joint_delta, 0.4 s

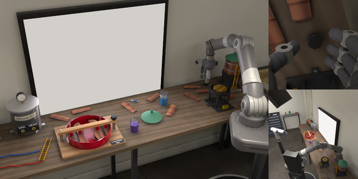R joints 80 48 16 72 -33 69 4, 292 -645 63, 2 -4 -100, 8 -100 4, 50, tips 0 -37 176, 30 36 178, 0 36 178, -30 36 178. Torso joints 680. Base. Camera 443 1540 1226, 16 -84 -51, -98 -19 1

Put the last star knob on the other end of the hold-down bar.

R500547503466482512497497t500501501i500499500m500499500r500498500 B500500500
